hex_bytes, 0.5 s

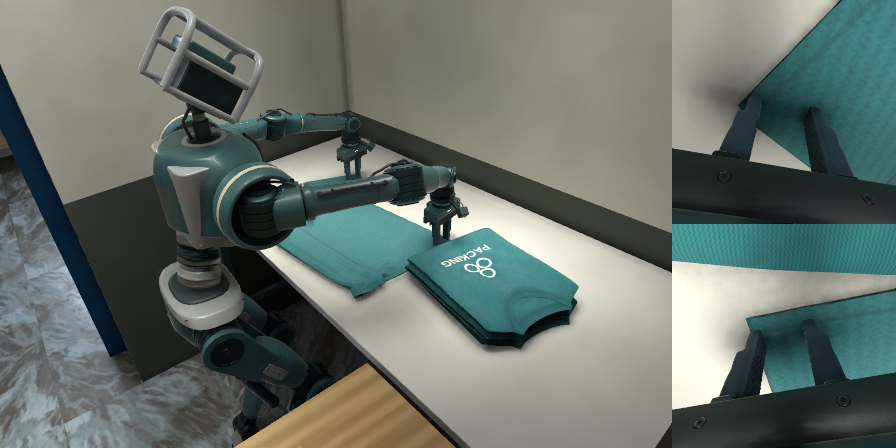R 238 825 1184, 1 100 1, -74 1 -67, 35. L -8 825 1642, -1 100 1, -75 0 -67, 39. Base. Camera 1640, -5 53 84, 100 9 0

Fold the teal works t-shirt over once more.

802802824800800800AE080380283180C8047FFA51800800800
